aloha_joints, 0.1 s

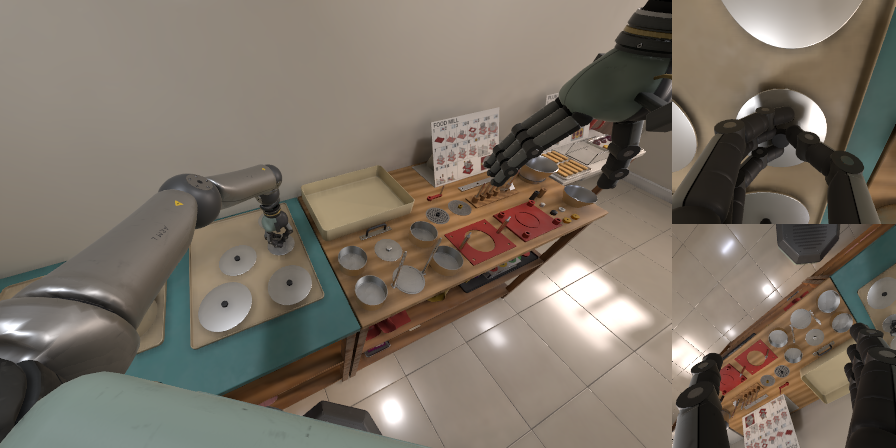R joints 158 29 -134 101 -82 54 52, 471 -239 548, 0 0 -100, 0 100 0, 126, tips 0 -75 145, 23 74 147, 0 74 147, -23 74 147. L joints 79 20 -124 36 -57 23 -121, 662 332 29, 0 -1 -100, 55 -84 1, 9, tips 0 11 144, 23 1 143, 0 -16 146, -23 -6 146. Torso joints 888. Base. Camera 132 13 753, 66 12 -74, 18 -98 0
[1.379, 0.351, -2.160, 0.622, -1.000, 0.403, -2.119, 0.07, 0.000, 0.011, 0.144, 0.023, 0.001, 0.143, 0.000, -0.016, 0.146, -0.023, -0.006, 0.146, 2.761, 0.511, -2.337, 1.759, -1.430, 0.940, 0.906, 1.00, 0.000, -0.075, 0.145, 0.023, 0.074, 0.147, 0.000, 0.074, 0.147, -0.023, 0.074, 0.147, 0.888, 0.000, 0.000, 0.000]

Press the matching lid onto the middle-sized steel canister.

[1.389, 0.364, -2.154, 0.649, -1.008, 0.391, -2.114, 0.00, 0.000, -0.014, 0.130, 0.023, 0.005, 0.141, 0.000, 0.001, 0.140, -0.023, 0.006, 0.140, 2.764, 0.511, -2.336, 1.760, -1.432, 0.942, 0.906, 1.00, 0.000, -0.075, 0.145, 0.023, 0.074, 0.147, 0.000, 0.074, 0.147, -0.023, 0.074, 0.147, 0.887, 0.000, 0.000, 0.000]
